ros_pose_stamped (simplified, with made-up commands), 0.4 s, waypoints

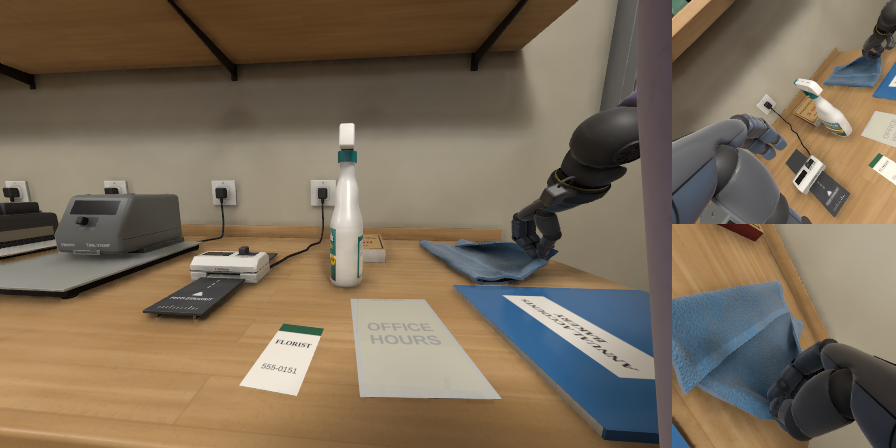R 299 -600 52, -18 -23 -96, 81 -59 -1, 0, tips 19 39 103, 26 48 106, 7 48 106. L 498 -24 370, 0 0 -100, -49 87 0, 83, tips 17 11 104, 26 -92 107, 7 -92 107. Head -40 9. Camera 238 -61 162, 76 -64 -15, -64 -77 0
right_pose: {position: {x: 0.2991, y: -0.6003, z: 0.0523}, orientation: {x: 0.880, y: 0.451, z: -0.134, w: 0.063}}
right_gripper: {position: 0.0000}
right_thumb: {thumb_x: 0.0190, thumb_y: 0.0393, thumb_z: 0.1026}
right_index: {index_x: 0.0263, index_y: 0.0477, index_z: 0.1056}
right_middle: {middle_x: 0.0072, middle_y: 0.0477, middle_z: 0.1057}
left_pose: {position: {x: 0.4984, y: -0.0238, z: 0.3702}, orientation: {x: 0.254, y: -0.967, z: 0.001, w: 0.001}}
left_gripper: {position: 0.0826}
left_thumb: {thumb_x: 0.0168, thumb_y: 0.0108, thumb_z: 0.1042}
left_index: {index_x: 0.0263, index_y: -0.0918, index_z: 0.1066}
left_middle: {middle_x: 0.0072, middle_y: -0.0918, middle_z: 0.1066}
head: {pan: -0.700, tilt: 0.150}

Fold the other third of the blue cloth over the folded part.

right_pose: {position: {x: 0.2917, y: -0.6059, z: 0.0479}, orientation: {x: 0.891, y: 0.446, z: -0.073, w: 0.036}}
right_thumb: {thumb_x: 0.0214, thumb_y: 0.0643, thumb_z: 0.0869}
right_index: {index_x: 0.0263, index_y: 0.0274, index_z: 0.0927}
right_middle: {middle_x: 0.0072, middle_y: 0.0367, middle_z: 0.1000}
left_pose: {position: {x: 0.4985, y: -0.0239, z: 0.3702}, orientation: {x: 0.254, y: -0.967, z: 0.001, w: 0.001}}
head: {pan: -0.701, tilt: 0.150}
